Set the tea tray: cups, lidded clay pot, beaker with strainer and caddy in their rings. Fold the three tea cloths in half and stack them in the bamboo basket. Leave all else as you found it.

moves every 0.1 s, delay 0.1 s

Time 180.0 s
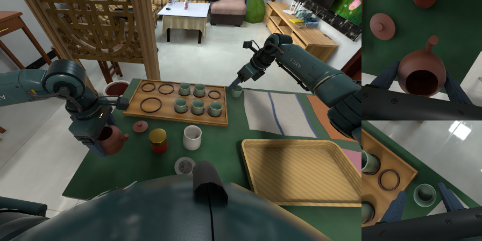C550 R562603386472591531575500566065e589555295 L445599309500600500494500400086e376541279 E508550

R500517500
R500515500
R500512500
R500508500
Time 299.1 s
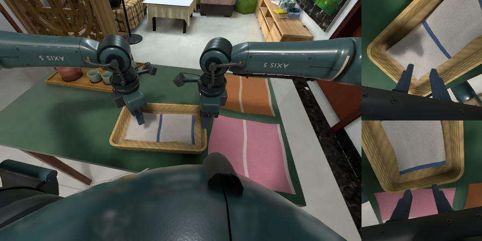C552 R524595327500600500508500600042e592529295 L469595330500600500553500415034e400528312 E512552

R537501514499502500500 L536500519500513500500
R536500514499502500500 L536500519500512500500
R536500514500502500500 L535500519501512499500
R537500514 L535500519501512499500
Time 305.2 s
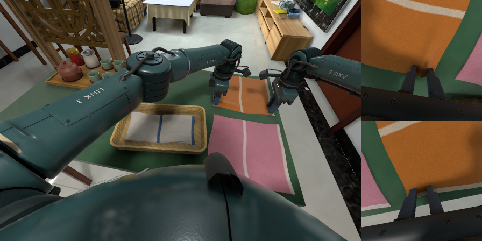C551 R592615357500600501521499598023e608545285 L538616368500600500480500402023e483549318 E512552

hold
R500502500500500500497 L500501500500500500497
hold
R500502500500500500497 L500501500500500500497
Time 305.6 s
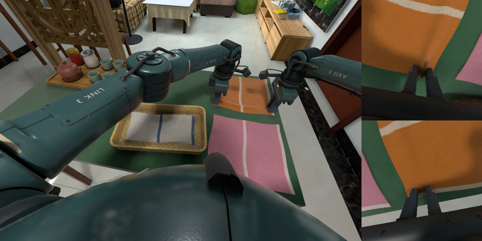C551 R592615357500600501521499598018e608545285 L538616368500600500480500402017e483549318 E512552

hold
R501502500500500500497 L500501501500500500497
hold
R501502500499500500497 L500501500500500500497
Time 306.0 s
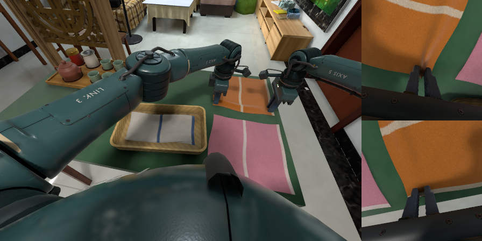C551 R592615357500600501520499598013e608545285 L538616368500600500480500402012e483549318 E512552

hold
R500502500500500500497 L500501500500500500497
hold
R500502499500500500497
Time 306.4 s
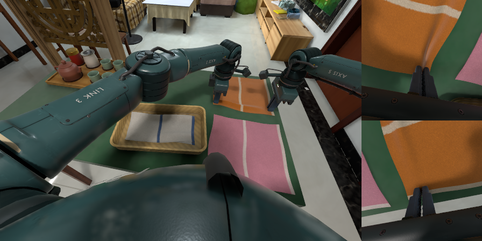C551 R592615357499600501520500598004e608545285 L538616368500600500480500402003e483549318 E512552

hold
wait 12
R501501500
hold
R500499500e499495502
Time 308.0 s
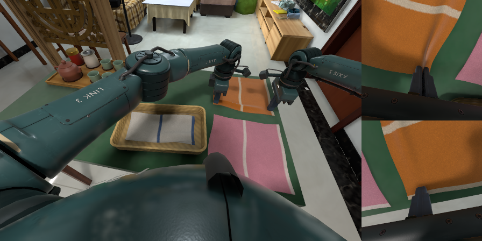C551 R592615357499600501520499598000e608545285 L538616368500600500480500402003e483549318 E512552

R500497500e500493500
R500496500e500495501
R500495500e501499499
hold
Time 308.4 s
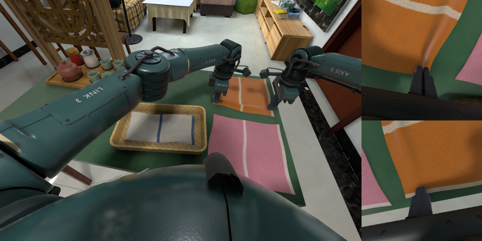C551 R592614357500600500520500598000e608543285 L538616368500600500480500402003e483549318 E512552

R500498500
hold
hold
hold
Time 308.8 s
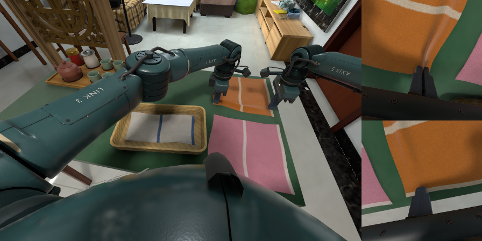C551 R592613357499600501520500598000e608543285 L538616368500600500480500402003e483549318 E512552

R501500500500500500540
R500500500500500500540
R500500500500500500540
R500500500500500499539
hold
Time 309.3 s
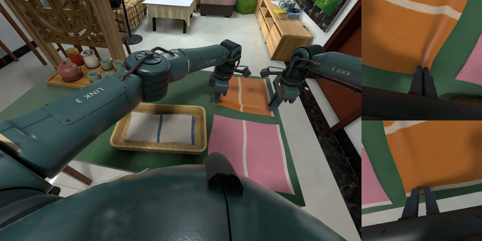C551 R592613357499600501520500598018e609543285 L538616368500600500480500402003e483549318 E512552

R500501501500500500500
hold
hold
hold
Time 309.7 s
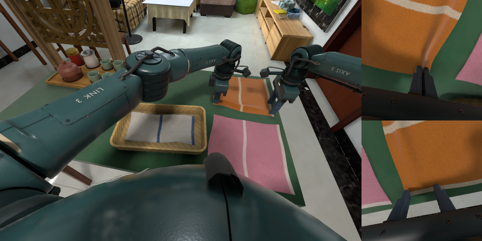C551 R592613357500600501520499598048e608543285 L538616368500600500480500402003e483549318 E512552

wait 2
R500500499
R500500499499499500500
hold
R500502501
R500503500
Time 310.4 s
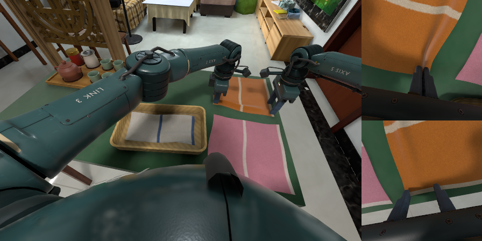C551 R592613357500600500520500598048e608543285 L538616368500600500480500402003e483549318 E512552

R500503500
R500503500500500499500
R500504500
hold
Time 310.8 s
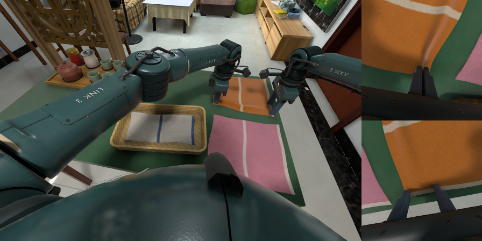C551 R592614357500600500520500598048e608543285 L538616368500600500480500402003e483549318 E512552

R500503500
hold
hold
hold
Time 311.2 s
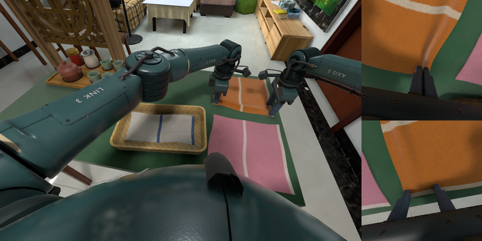C551 R592615357501600500520500598048e608544285 L538616368500600500480500402003e483549318 E512552

R500501500500500500497
hold
R500501500500500500497
hold
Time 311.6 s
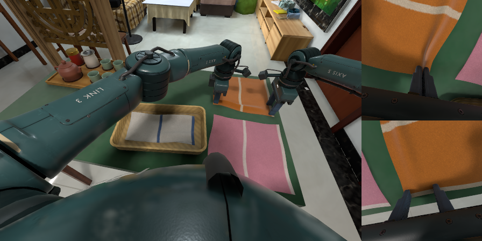C551 R592615357501600500520500598043e608544285 L538616368500600500480500402003e483549318 E512552

R500501500500500500497
hold
R500501500500500500497
hold
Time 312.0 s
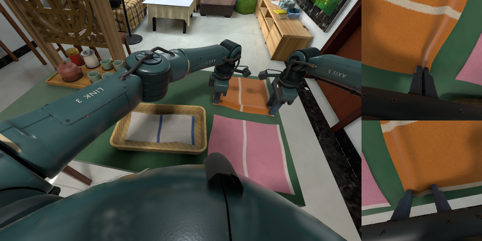C551 R592615357501600500520499598037e608544285 L538616368500600500480500402003e483549318 E512552

R500501500500500501497
hold
hold
hold
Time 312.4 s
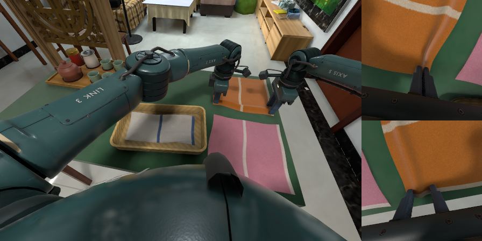C551 R592615357500600500520500598034e608544285 L538616368500600500480500402003e483549318 E512552

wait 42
R500501500499500500497
R500501500499500500496
hold
R500501500500500500497
hold
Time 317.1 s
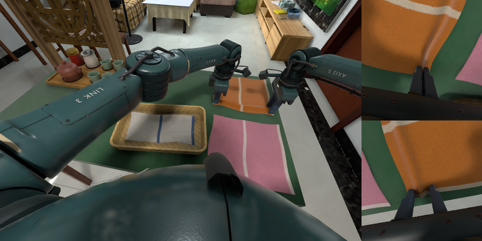C551 R592615357500600500520500598031e608544285 L538616368500600500480500402003e483549318 E512552

R500501500500500500497
hold
R500501500500500500497
hold
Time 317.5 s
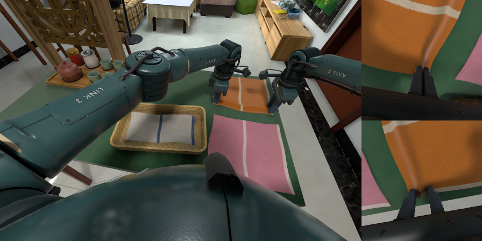C551 R592615357500600500520500598022e608544285 L538616368500600500480500402003e483549318 E512552

R500501500500500500497
hold
R500501500500500500497
hold
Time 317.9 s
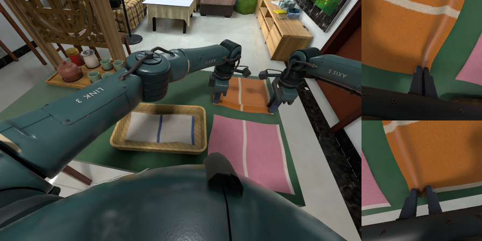C551 R592615357500600500520500598019e608544285 L538616368500600500480500402003e483549318 E512552

R500501500500500500497
hold
R500501500500500500497
hold
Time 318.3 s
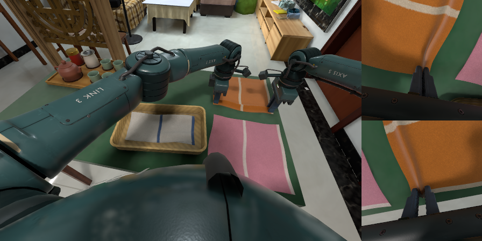C551 R592615357500600500520500598014e608544285 L538616368500600500480500402003e483549318 E512552

R500501501500500500497
hold
R500501500500500500497
hold
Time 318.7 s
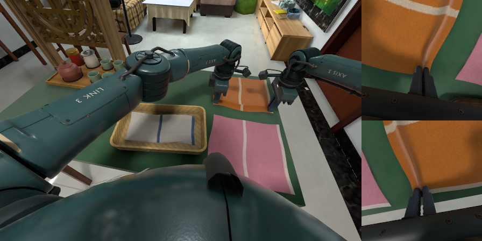C551 R592615357500600500520500598007e608544285 L538616368500600500480500402003e483549318 E512552

hold
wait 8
R500500500 L500500501
R500497500 L500497501
R500493500 L500493500
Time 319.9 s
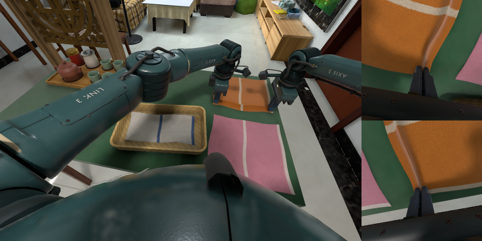C551 R592615357500600500520500598002e608544285 L538616368500600500480500402003e483549318 E512552

R500488500 L500488500
R500484500 L500484499
R500481500 L499481499
R500478498 L499478498
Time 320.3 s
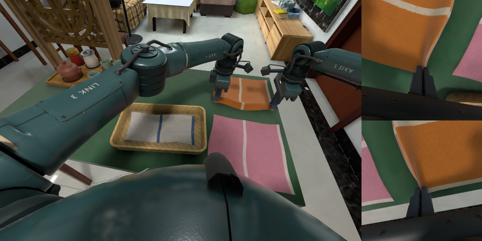C551 R592610356500600500520500598002e609542284 L538611368500600500480500402003e481546319 E512552

R500474497499500500500 L499475497
R499471496 L499472495
R498470495 L499470494
R499470494 L498469494499500501500
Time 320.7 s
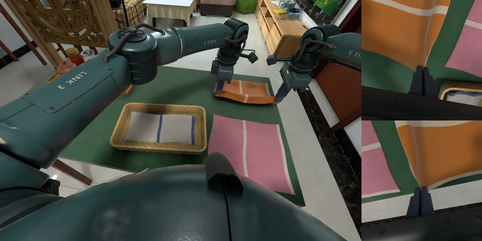C551 R592599355500600500520500598002e610537283 L537600366500600500480500402003e477540321 E512552

R499469494 L498468495
R499469495 L498468495
R499470495 L498469494
R499470495 L499469494
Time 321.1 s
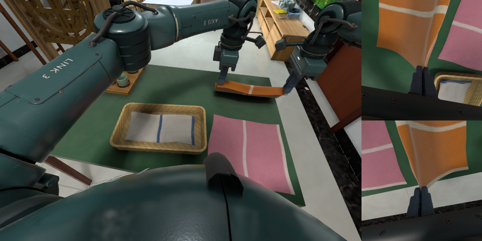C551 R591586353500600500520500598002e612531281 L537586364500600500480500402003e475533322 E512552

R499469494 L499469494500500500500
R499469494 L498468494
R498470495e499484496 L497469494
R496470494 L496470493
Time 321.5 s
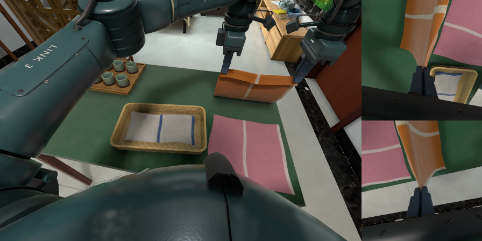C551 R591573350500600500519500598002e613526279 L536573361500600500480500402003e473526322 E512552

R494471492500500500500 L493471492
R489473490 L489473489500499500500
R485476488500499500500 L485477487e478483502
R482479486 L481480485
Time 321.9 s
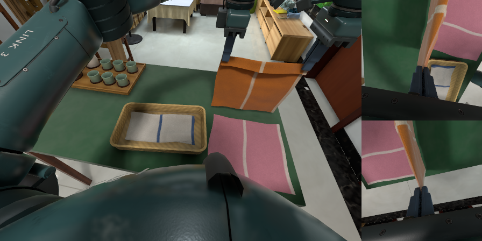C551 R587561346500600500519500598002e613519277 L533560357500600500481500402003e469519322 E512552

R480482486500499500500 L479482484500499500500
R480484486 L478483483
R479484486500499500500 L477483482499498501500
R478485486 L477485483
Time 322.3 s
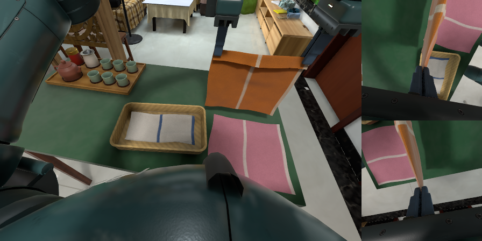C551 R579553340500600500518500598002e613516276 L524553350500600501482501402003e457513323 E512552

R477487486499499500500 L477488484
R475490487499498501500 L475491485499499500500
R475494488 L475493486
R475497490500499500500 L475497488500499500500
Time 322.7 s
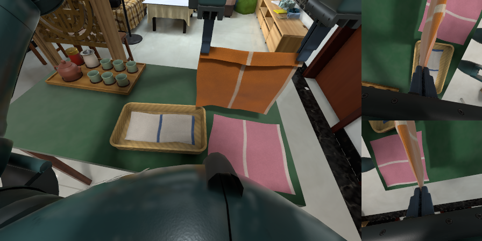C551 R567548334500600500516500599002e611512276 L512547343500600500484500401003e442510323 E512552

R475499491500499500500e493493504 L475500488500499500500
R474500491500498500500 L475501489499498500500
R475501491 L475501489
R475502491500499500500 L475501489500499501500
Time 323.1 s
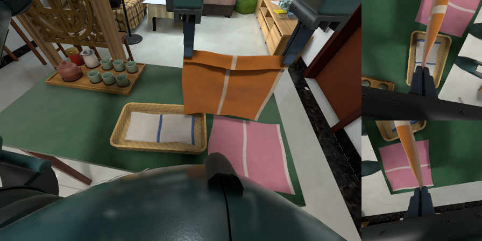C551 R558548330500600500514500599002e609510277 L503548339500600500486500401003e433510322 E512552

R474502491500499500500 L474501489500499501500
R475501491 L474501489
R475501492500499501500 L475502489499499500500
R475501492500498501500 L475502489
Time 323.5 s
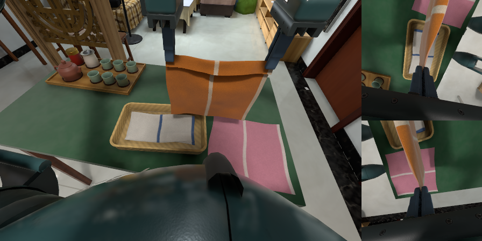C551 R547548327500600500513500599002e605509280 L492548334500600500487500401003e422512320 E512552

R475502491 L474501489500498500500
R475502491500499500500 L475501489
R475501491500499500500 L475501488
R475501491e486493506 L475502489499499500500e476502487
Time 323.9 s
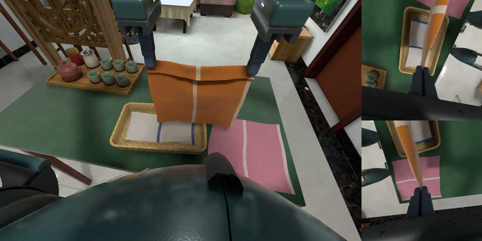C551 R537549323500600500511500599002e600508283 L481549329500600500489500401003e411514316 E512552

R475501491500499500500e485493506 L475501489
R475501491500498500500e484494507 L474501489500499501500
R475502492 L474501489500499501500
R475502492 L475502489
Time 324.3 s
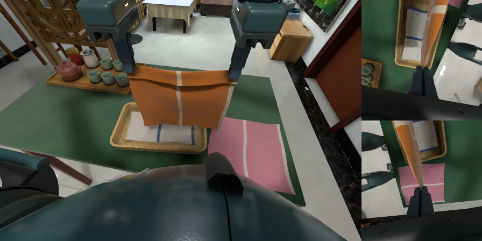C551 R526549319500600500509500600002e594505286 L471549325500600500490500400003e401515311 E512552

R475501491500499501500 L475502489499499500500
R475501491 L475501489500498500500
R475501491500499500500 L475501489
R477501492500499500500 L477501490500499500500
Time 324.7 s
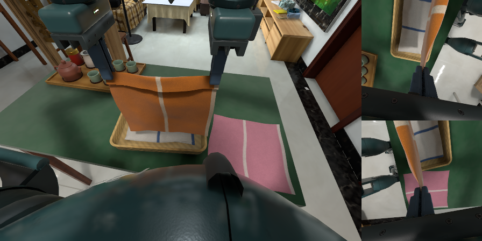C551 R515550315500600500508500600002e587504289 L460550320500600500492500400003e392518304 E512552

R481501494500499500500 L480501492
R487501496500499500500 L486500494
R492501497 L492500496
R496500498 L497500498
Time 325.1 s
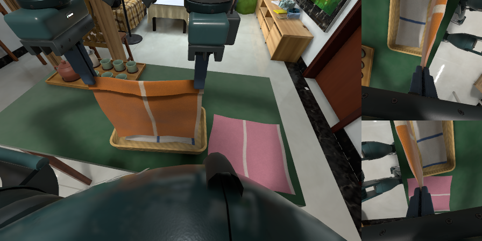C551 R508551313500600500507500600002e580503291 L452551317500600500493500400003e385522298 E512552

L499500500
L500500500500499500500
hold
L500500500
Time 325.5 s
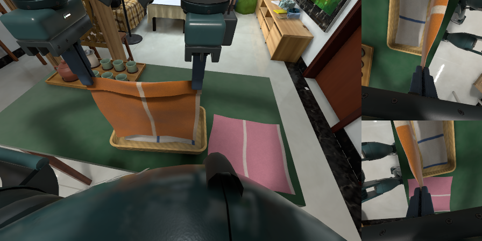C551 R508551313500600500507500600002e579503292 L452551316500600500494500400003e385522297 E512552

hold
hold
hold
hold
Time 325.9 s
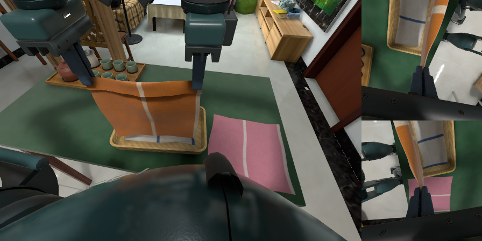C551 R508551313500600500507500600002e579503292 L452551316500600500494500400003e385522297 E512552

hold
hold
R500502501 L500502500
R500504501 L500504500
